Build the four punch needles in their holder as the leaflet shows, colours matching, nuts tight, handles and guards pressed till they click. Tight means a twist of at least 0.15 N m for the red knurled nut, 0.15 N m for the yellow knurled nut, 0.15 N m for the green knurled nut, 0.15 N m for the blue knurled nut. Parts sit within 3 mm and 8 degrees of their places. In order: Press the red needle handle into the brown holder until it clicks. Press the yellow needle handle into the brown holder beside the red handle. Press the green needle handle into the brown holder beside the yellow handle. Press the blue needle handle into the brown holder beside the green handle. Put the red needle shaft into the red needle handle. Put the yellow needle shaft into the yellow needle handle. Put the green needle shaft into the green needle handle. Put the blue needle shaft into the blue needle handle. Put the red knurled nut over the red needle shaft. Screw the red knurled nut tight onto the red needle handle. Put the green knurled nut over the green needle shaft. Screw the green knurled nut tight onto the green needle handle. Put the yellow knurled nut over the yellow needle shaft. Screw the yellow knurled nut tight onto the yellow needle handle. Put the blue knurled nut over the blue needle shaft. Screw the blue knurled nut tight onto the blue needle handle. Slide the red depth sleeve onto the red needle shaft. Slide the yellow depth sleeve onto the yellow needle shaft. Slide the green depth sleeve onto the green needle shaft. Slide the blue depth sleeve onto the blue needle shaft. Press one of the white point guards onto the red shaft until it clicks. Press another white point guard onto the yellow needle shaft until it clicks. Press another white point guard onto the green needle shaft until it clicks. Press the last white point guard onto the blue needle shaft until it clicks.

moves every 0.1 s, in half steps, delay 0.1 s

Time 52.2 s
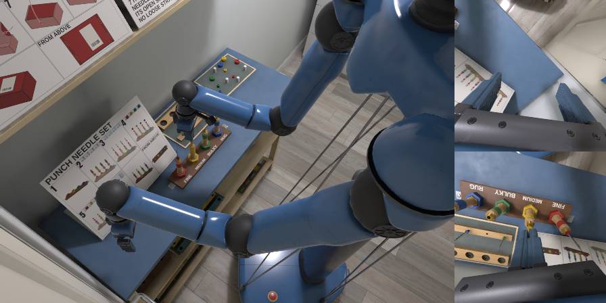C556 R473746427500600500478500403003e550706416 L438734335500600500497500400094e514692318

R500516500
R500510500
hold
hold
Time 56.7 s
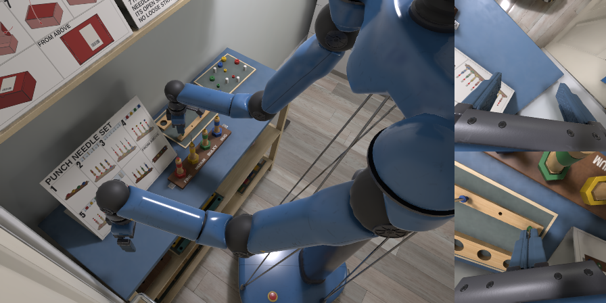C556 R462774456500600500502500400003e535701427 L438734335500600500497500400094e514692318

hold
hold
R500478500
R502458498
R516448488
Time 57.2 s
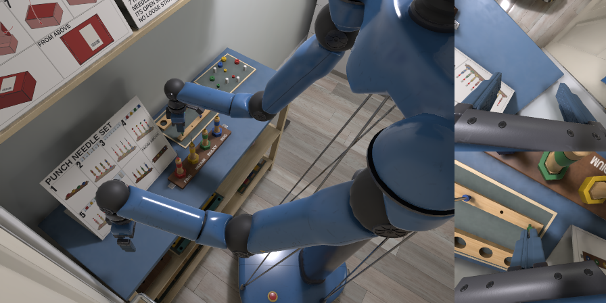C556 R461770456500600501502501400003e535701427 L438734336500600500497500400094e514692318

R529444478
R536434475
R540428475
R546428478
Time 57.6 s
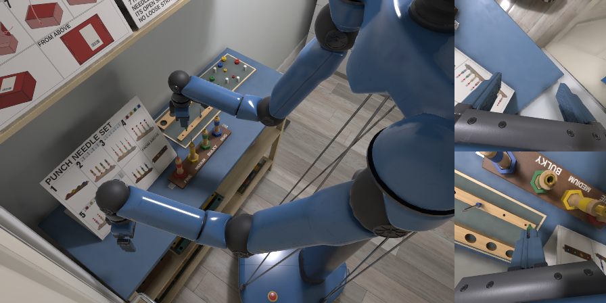C556 R468756451500600501502501400003e542704424 L438734335500600500497500400094e514692318

R549434479
R554448477498500500500
R554464475
R548484476
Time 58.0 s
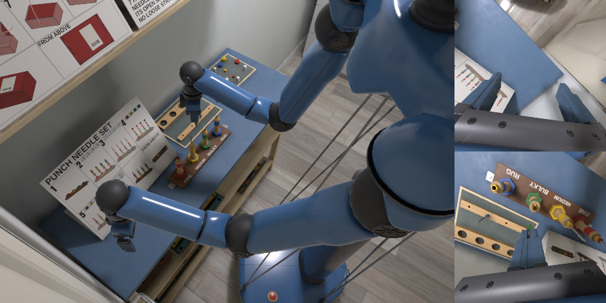C556 R479743446499600500502500400003e550706420 L438734336500600500497500400094e514692318

R537502483
R520506491
R507502497
hold
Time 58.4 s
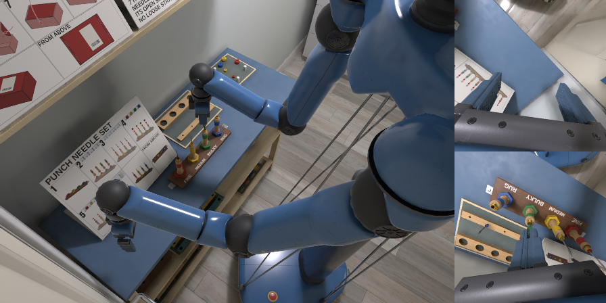C556 R485743443500600500502500400003e557707417 L438734335500600500497500400094e514692318

hold
R500508500
R500514500
R500518500
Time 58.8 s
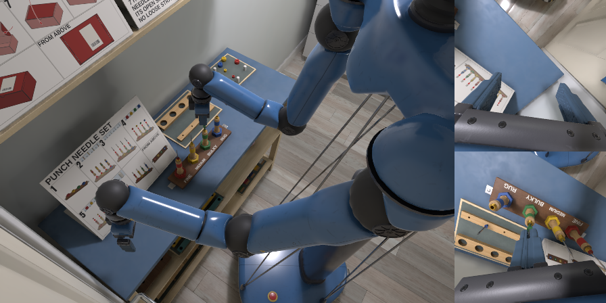C556 R485744443500600500502500400003e558707417 L438734336500600500497500400094e514692318

R500518500
R500518500
R500516500
R500510500
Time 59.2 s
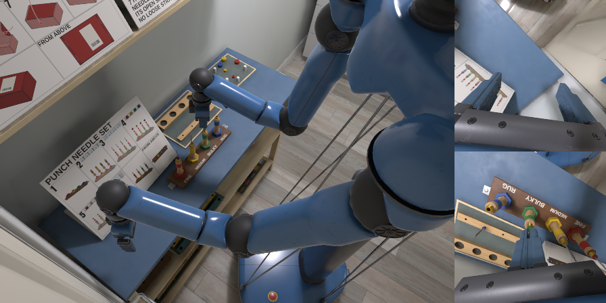C556 R485748443500600500502500400003e559707417 L438734335500600500497500400094e514692318

hold
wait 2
R500502500500500500523
hold
hold
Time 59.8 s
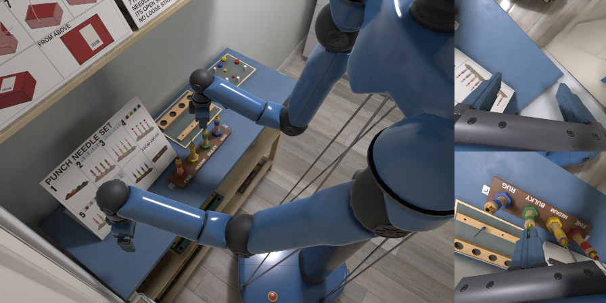C556 R485749443500600500502500400003e559707417 L438734335500600500497500400094e514692318

hold
hold
hold
hold
hold
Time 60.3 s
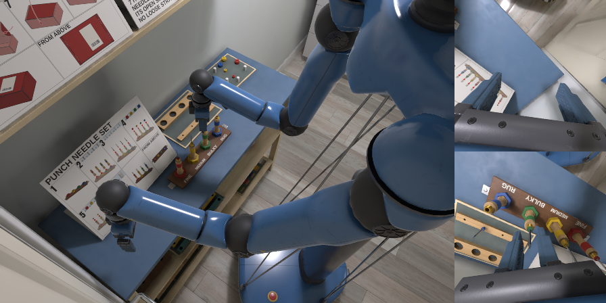C556 R485749443500600500502500400026e559707417 L438734336500600500497500400094e514692318

R478496499
R456496500
R445502518
R446512541
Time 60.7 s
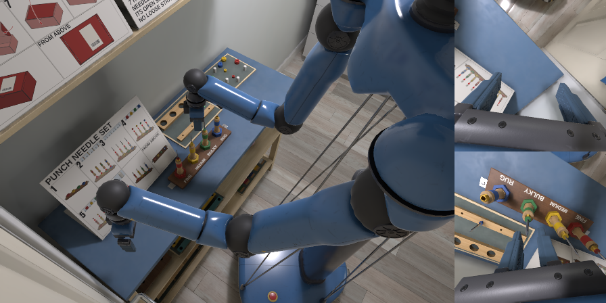C556 R479749443500600500502500400026e554707418 L438734335500600500497500400094e514692318

R456518565
R468524580
R486526587
R503526589
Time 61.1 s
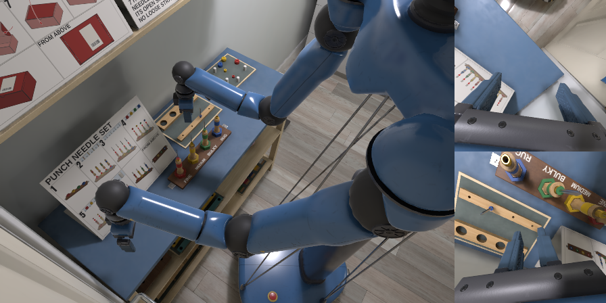C556 R470754459500600500502500400026e543704425 L438734335500600500497500400094e514692318

R524524584
R540522574
R542522557
R535518537
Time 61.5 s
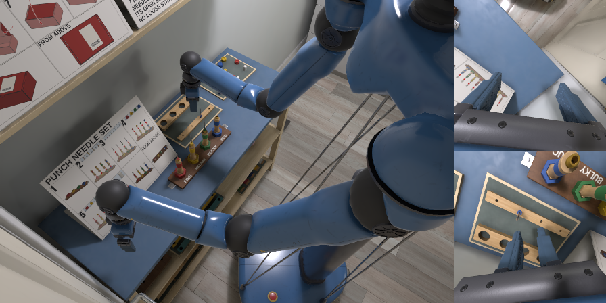C556 R476759476500600499502499400026e542702431 L438734336500600500497500400094e515692318

R520510519
hold
hold
R500500500
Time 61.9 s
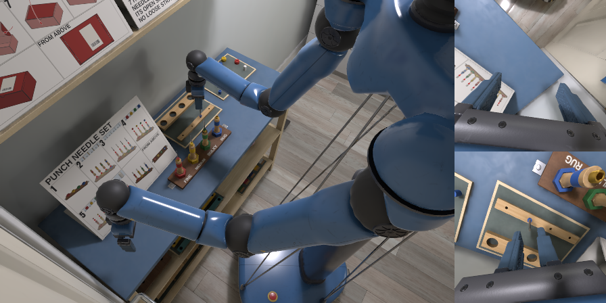C556 R479761480499600500502500400026e544703432 L438734336500600500497500400094e515692318

R500502500
R500514500
R500530502
R500540502
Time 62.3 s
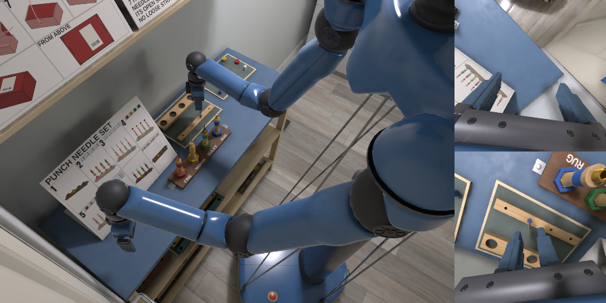C556 R479764480500600500502500400026e543703432 L438734335500600500497500400094e514692318

R500542500
R500536498
R500526498
R502512500
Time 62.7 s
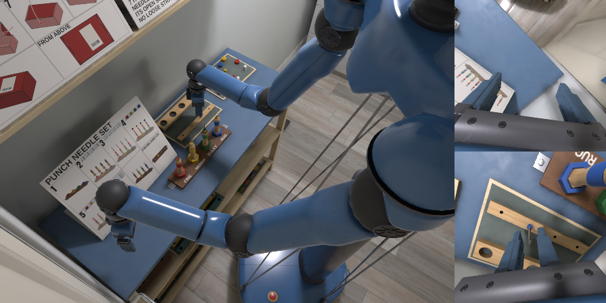C556 R479772480500600500502500400026e543702433 L438734336500600500497500400094e514692318

R502502500
hold
R500500500500500500474
hold
hold
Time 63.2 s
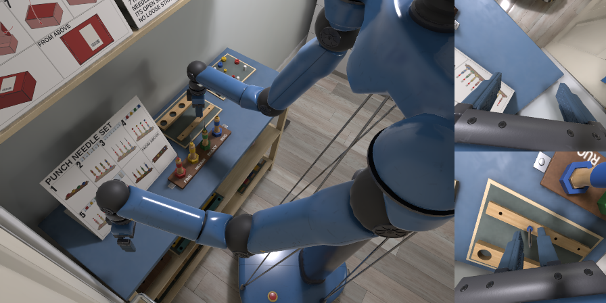C556 R479773480500600500502500400026e543702433 L438734335500600500497500400094e514692318

hold
hold
hold
hold
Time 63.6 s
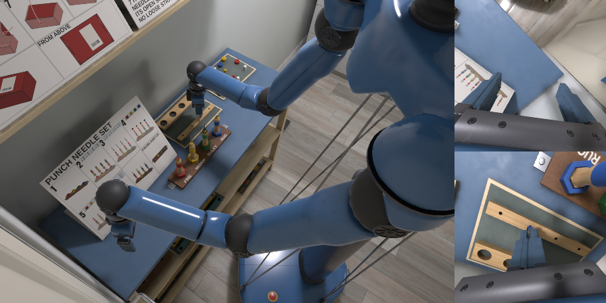C556 R479773480500600500502500400004e543702433 L438734336500600500497500400094e514692318

hold
R500478498
R502454498
R509440495
R516432490
